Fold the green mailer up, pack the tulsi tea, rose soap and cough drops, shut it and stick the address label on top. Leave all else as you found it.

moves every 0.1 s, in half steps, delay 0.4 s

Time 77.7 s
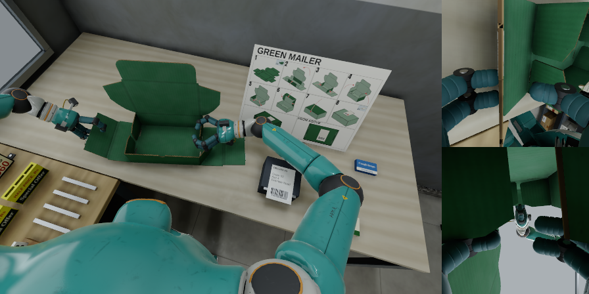C562 R474654348403522503496494400030t500478628i512525630m488524630e569620286 L394656348571571498571429498026t500522629i512479631m488479631e330579289

L560462500506490482500i500499500e500492497
L567470500504492478500t500502500i500498500m500499500
L572476501502496474500i500499500
L569482501499498472500t500501500i500499500m500498501
L563488502498500469500i500499500
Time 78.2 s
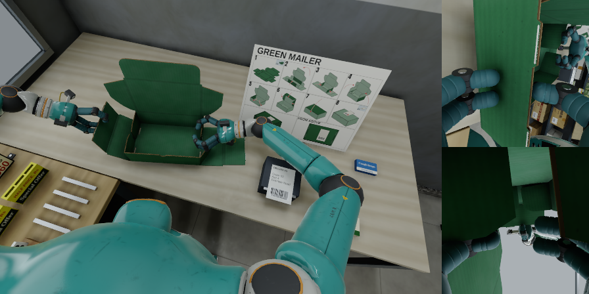C562 R474654348403522503496494400030t500477628i512525630m488524630e569620286 L405642348579561509562421498029t500523629i512477630m488477630e327574284

L550496503499500472500
L528500503500498483500
hold
Lm500500501
L500504503
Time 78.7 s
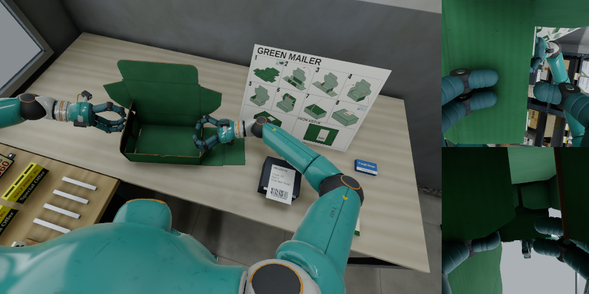C562 R474654348403523503496494400030t500477628i512525630m488524630e569620286 L423636348591540512540408499033t500525630i512476631m488475630e329580287

Lm500501500
Lm500501500
L502504504
Lm500501500
L501504506
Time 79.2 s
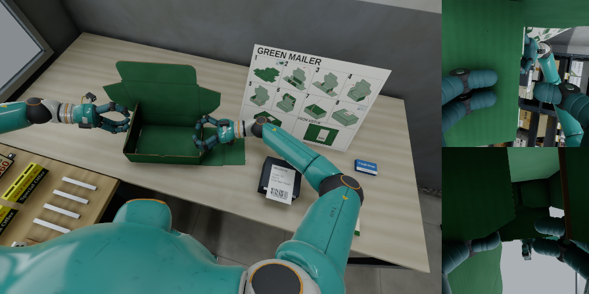C562 R474654348403523503496493400030t500477628i512525630m488524630e569620286 L426636348593535513536407499033t500525630i512476631m488475631e329584287

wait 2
L495524506499502502500t500501500
L486546509499502504500t500502500i500498500m500498500
L481552508501502516500m500497500
L481542506501500526500t500503500i500496500m500494500
L489526504500500530500t500503500m500493501
L495516504500500530500t500503500i500497500m500493501e511452516
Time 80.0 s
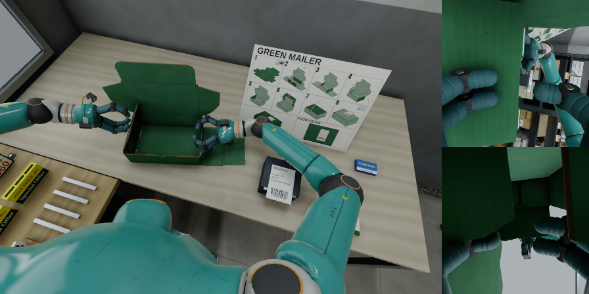C562 R474654347403523503496493400030t500477628i512525630m488524630e569620286 L425637348593536513536407499033t500526630i512476631m488476631e329585288

L498510503501500526500t500504500i500496500m500492501
L498510503500498523500t500504501i500497500m500496500
L500510503499498524500t500506503i500495502m500497502
L503508502500500523500t500504502i500497502m500499502
L504508501500500523500t500507506i500495506m500497506
